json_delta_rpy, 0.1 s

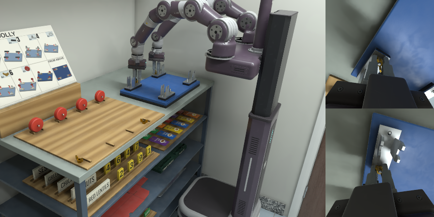R 564 -106 69, 0 -1 -100, -91 -41 0, 14. L 564 103 68, 0 0 -100, -92 -40 0, 14. Base. Camera -363 1433 634, 45 -79 -42, -86 -51 5

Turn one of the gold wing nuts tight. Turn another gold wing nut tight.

{"right": {"rotation": {"roll": 0.2, "pitch": 0.1, "yaw": -6.7}, "grip": 0.11}, "left": {"rotation": {"roll": 0.1, "pitch": 0.0, "yaw": -6.6}, "grip": 0.11}}
